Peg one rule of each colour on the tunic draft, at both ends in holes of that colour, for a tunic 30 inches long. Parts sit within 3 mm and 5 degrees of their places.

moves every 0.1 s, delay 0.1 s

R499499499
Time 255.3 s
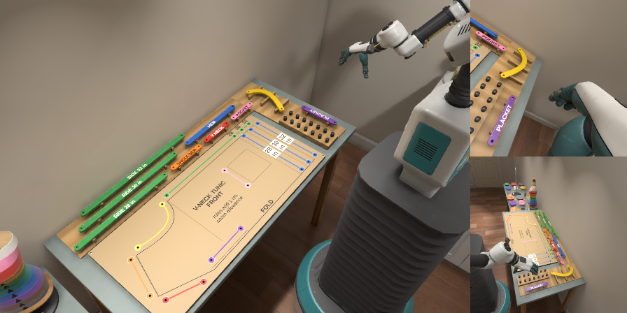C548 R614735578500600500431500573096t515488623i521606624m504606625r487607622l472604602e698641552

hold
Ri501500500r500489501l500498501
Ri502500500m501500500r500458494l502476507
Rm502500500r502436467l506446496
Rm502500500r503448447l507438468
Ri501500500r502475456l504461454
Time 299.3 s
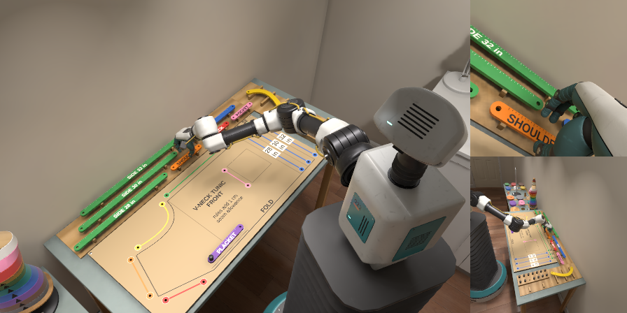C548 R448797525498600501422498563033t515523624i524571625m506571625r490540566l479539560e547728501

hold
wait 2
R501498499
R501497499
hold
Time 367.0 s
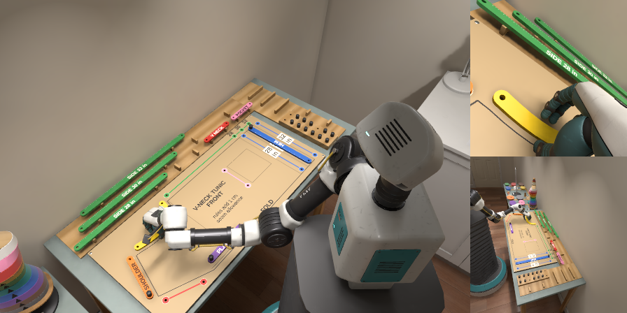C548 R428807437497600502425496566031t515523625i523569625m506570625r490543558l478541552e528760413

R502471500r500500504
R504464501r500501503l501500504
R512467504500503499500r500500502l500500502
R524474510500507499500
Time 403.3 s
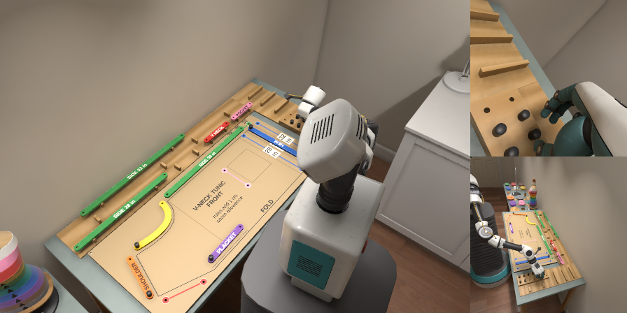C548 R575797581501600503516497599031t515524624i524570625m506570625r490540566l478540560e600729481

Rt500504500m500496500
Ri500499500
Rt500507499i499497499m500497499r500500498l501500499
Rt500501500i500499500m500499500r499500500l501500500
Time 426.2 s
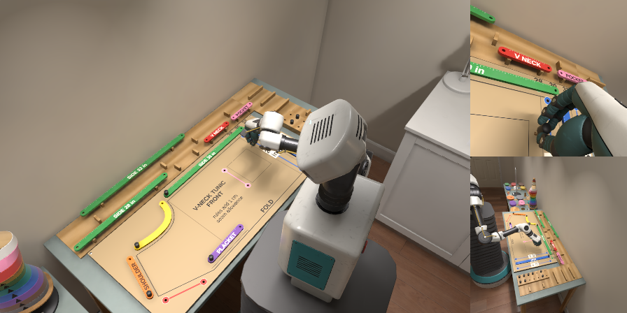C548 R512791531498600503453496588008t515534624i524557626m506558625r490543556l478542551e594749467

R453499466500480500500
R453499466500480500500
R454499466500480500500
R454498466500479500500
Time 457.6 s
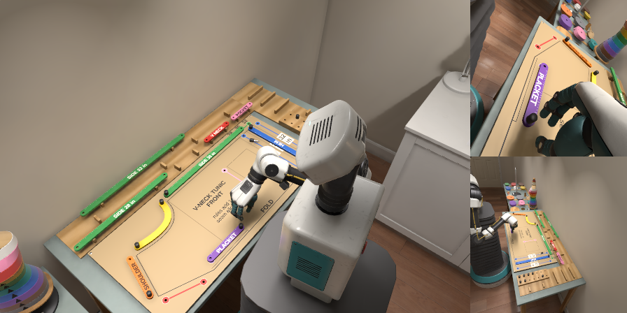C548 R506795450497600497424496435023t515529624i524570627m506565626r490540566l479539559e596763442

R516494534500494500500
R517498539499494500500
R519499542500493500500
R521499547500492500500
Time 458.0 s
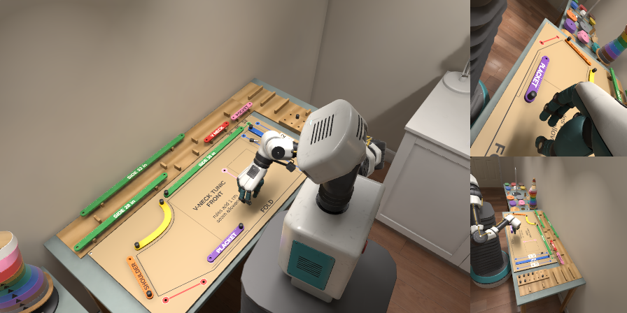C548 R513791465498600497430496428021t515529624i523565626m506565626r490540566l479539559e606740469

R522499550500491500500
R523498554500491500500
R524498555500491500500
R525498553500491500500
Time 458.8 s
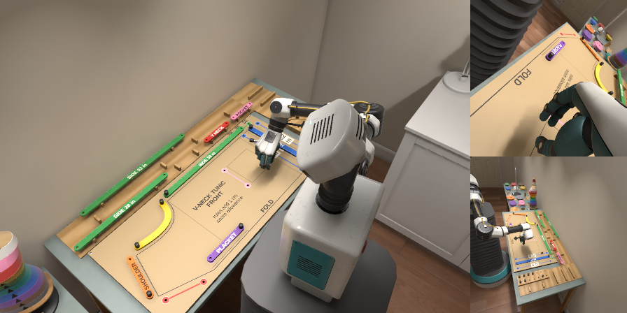C548 R531791505498600496448496414021t515529624i523565626m506565626r490540566l479539559e602717485

R505499510
hold
hold
hold
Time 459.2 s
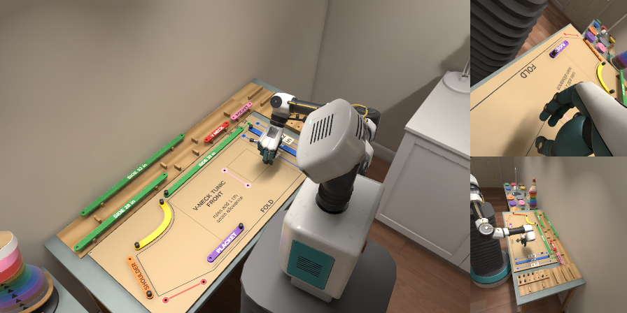C548 R533791510499600496451496413021t515529624i523565626m506565626r490540566l479539559e600721485

hold
hold
B499499500
B498496501
B497491503
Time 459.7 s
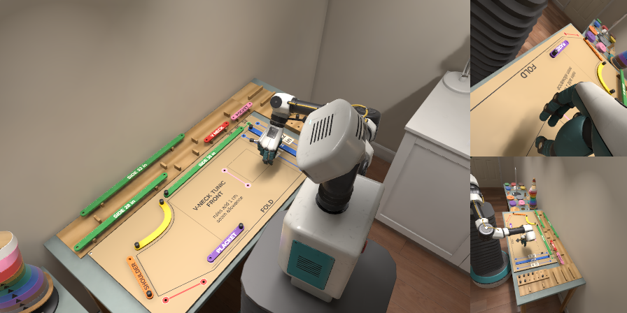C548 R533791510499600496451496413021t515529624i523565626m506565626r490540566l479539559e600721485

B495487504
B493483505
B492479506
B490476508
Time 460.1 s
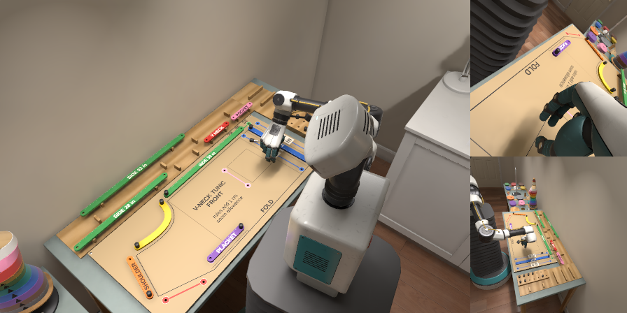C548 R536791514499600496452496413021t515529624i523565626m506565626r490540566l479539559e603721489

B489473509
B488470509
B487467510
B485464511
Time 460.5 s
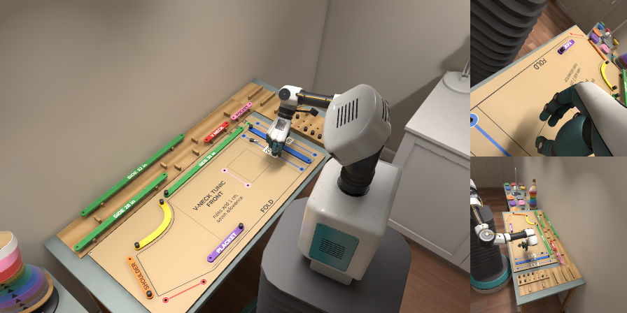C548 R542791521499600496454496411021t515529624i523565626m506565626r490540566l479539559e609721498

B485463511
B485462511
R500498498 B484460512
B484459513
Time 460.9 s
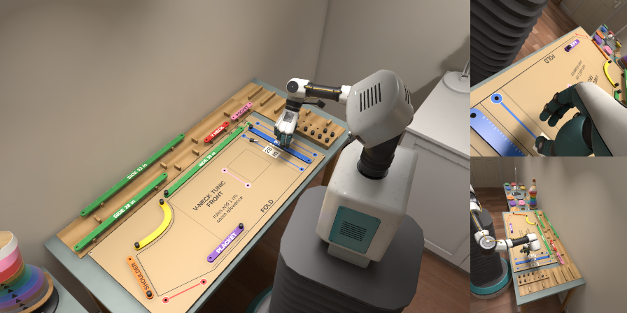C548 R551791532499600496457496410021t515529624i523565626m506565626r490540566l479539559e618721510

B484460513
B484460512
B484460512
B485461512
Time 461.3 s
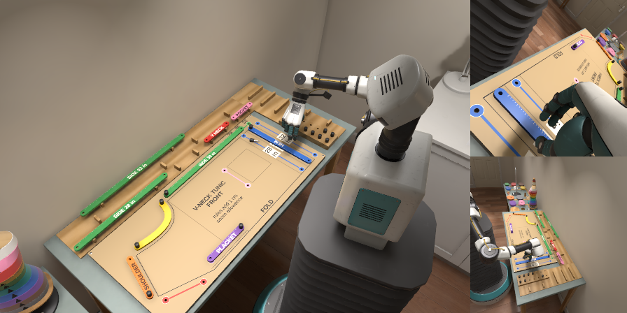C548 R560791544499600496460496408021t515529624i523565626m506565626r490540566l479539559e628721525

B485463511
B486465510
B487468510
B488471509
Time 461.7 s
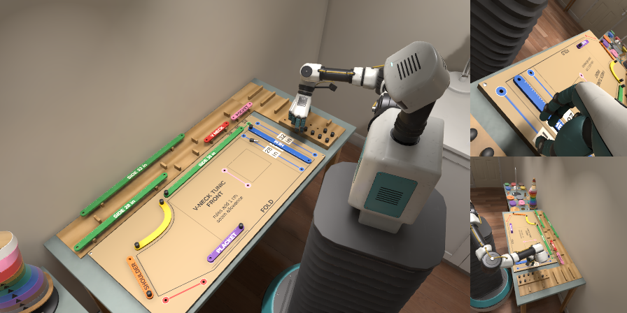C548 R567791555499600496463496407021t515529624i523565626m506565626r490540566l479539559e636721539

B489473508
B491476507
B492480506
B493484505
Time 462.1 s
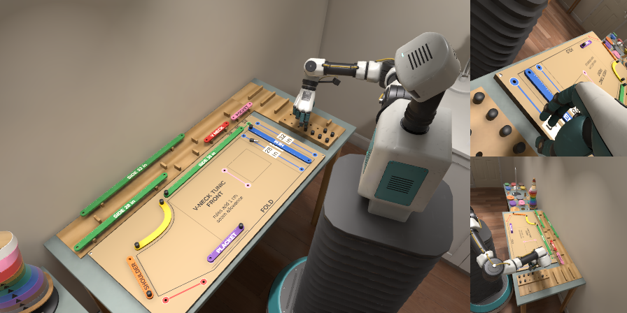C548 R572791563499600496465496406021t515529624i523565626m506565626r490540566l479539559e641721549

B495488504
B497492503
hold
hold
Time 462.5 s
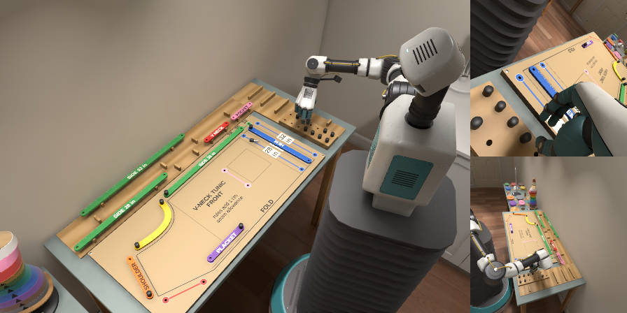C548 R574791566499600496466496406021t515529624i523565626m506565626r490540566l479539559e644721554

hold
hold
hold
R502507500
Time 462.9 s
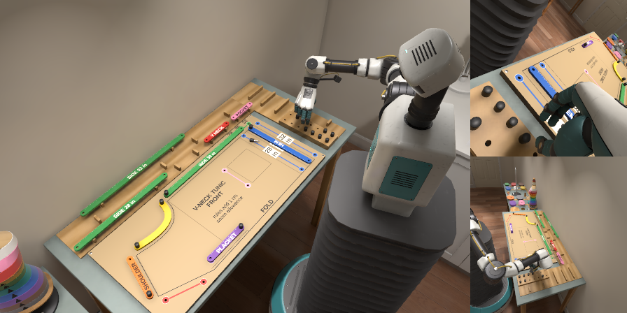C548 R574791566500600496467496406021t515529624i523565626m506565626r490540566l479539559e644721554

R503516501
R504524501500500501500
R503525501
R502522500
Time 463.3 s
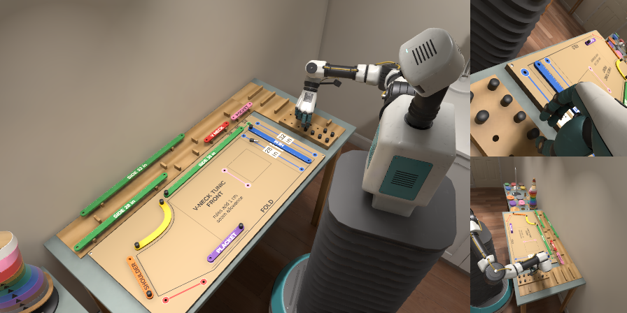C548 R575798567499600496467496406021t515529624i523565626m506565626r490540566l479539559e643726551

R500517499
R500509498
hold
R500498499
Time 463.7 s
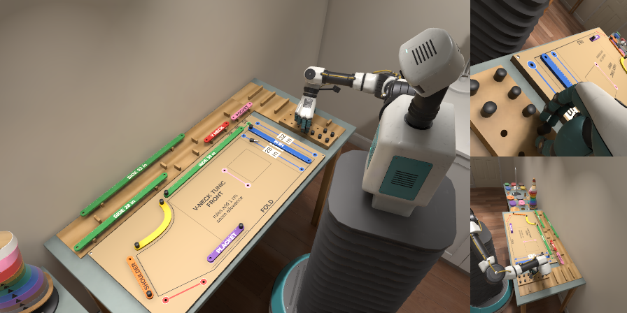C548 R575804567499600496467496406021t515529624i523565626m506565626r490540566l479539559e641734548

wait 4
R500498499
hold
hold
Rt500504500i500494500m500494500
R500498499
Rt500504500i500493499m500494499
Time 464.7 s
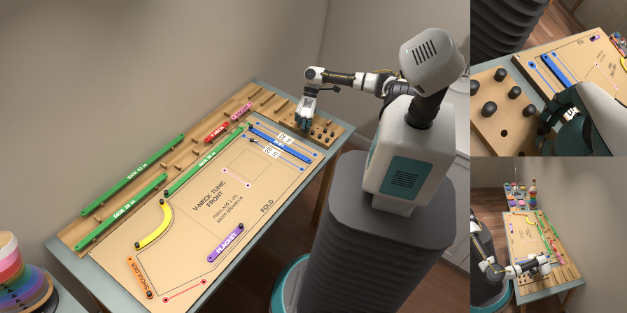C548 R575804567499600496467496406019t515530624i523564626m506564626r490540566l479539559e641733548

Rt500504500m500496499
Rt500504500i500498500m500499500
Rt501503499i500498500m500498500
Rt501507497i499496498m500496498r500501498l500501498
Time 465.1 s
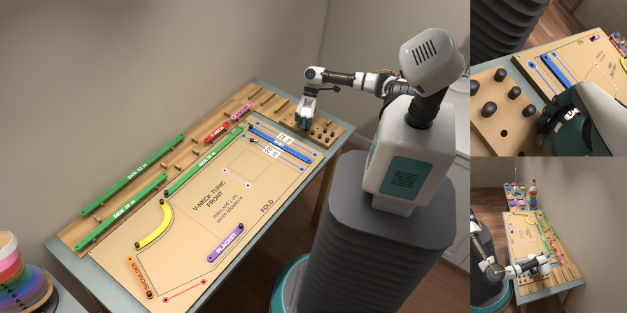C548 R575804567499600496467496406010t515533625i524558625m506559626r490540566l479539559e641733548

Rt501510497i499494498m500494497r500500497l501500497
Rt501510497l501500497
Rt501510497r500500497l501500497
Ri499494498r500500497
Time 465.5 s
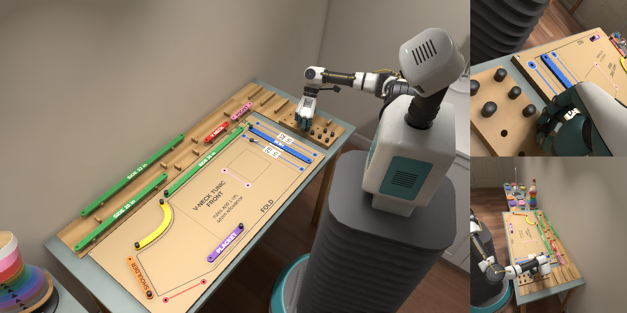C548 R575804567499600496467496406008t515534624i524557625m506558625r490540563l479539557e641733548

Rl500500498
R500492499r500500497l500500498
R500482499
R498472499
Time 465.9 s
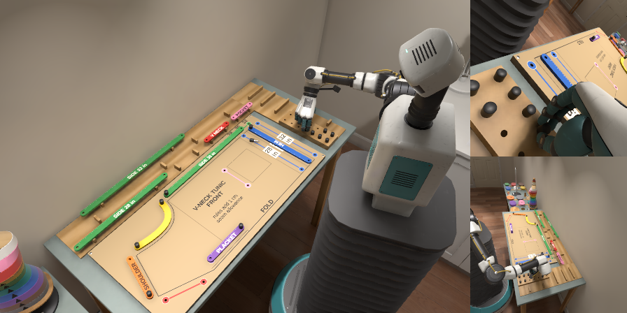C548 R575804567499600496467496406008t515534624i524557625m506558625r491540560l479539554e642733548

R495466498500501500500r500501498l500501498
R488470499500505500500
R480480500500512500500
R474491500500518500500r499501499l500501499
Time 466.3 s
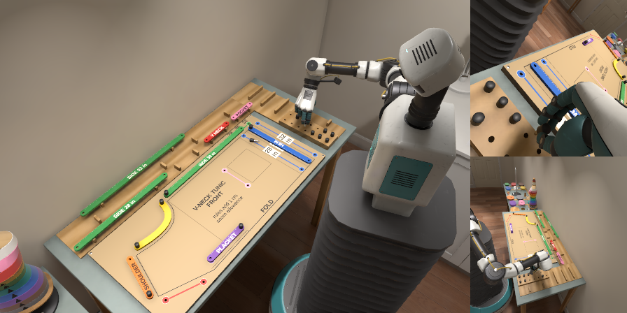C548 R573792567498600497464496407008t515534624i524557625m506558625r491540558l479540552e644722553

R470497500500520500500
R469499500500520500500
R468499500500521500500r500502499l500501500
R469498501500521500500
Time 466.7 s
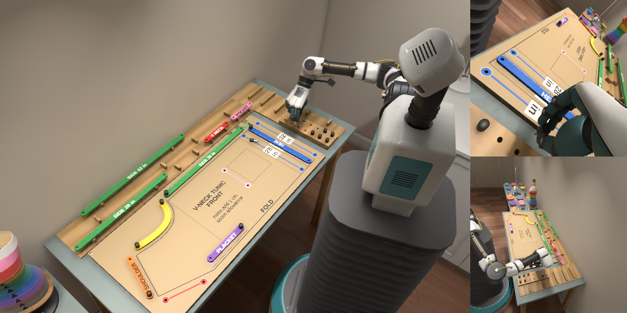C548 R562791567498600497442496419008t515534624i524557625m506558625r490541557l478541551e641726552

R469498501501521500500
R469499500501521500500
R468498499500521501500
R469498500500520501500
